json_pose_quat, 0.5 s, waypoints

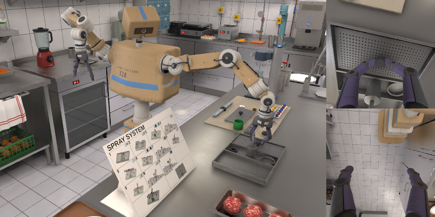R 288 -192 289, 0 0 -100, 0 100 0, 126, tips 0 -74 146, 0 74 147. L 16 766 45, 1 -3 -100, -23 97 -4, 17, tips 0 16 145, 0 -17 146. Base. Camera 1331 1062 774, -76 -51 -40, -56 83 1
{"right": {"position": [0.288, -0.192, 0.289], "rotation": [0.001, -0.001, -1.000, 0.000], "gripper": 0.126, "thumb": [0.000, -0.074, 0.146], "index": [0.000, 0.074, 0.147]}, "left": {"position": [0.016, 0.766, 0.045], "rotation": [0.003, -0.115, 0.993, -0.018], "gripper": 0.017, "thumb": [0.000, 0.016, 0.145], "index": [0.000, -0.017, 0.146]}, "base": [0.000, 0.000, 0.000]}

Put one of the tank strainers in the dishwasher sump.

{"right": {"rotation": [0.001, 0.000, -1.000, -0.001]}, "left": {"position": [0.017, 0.767, 0.043], "rotation": [0.002, -0.114, 0.993, -0.018], "gripper": 0.021, "thumb": [0.000, 0.019, 0.145], "index": [0.000, -0.020, 0.146]}}
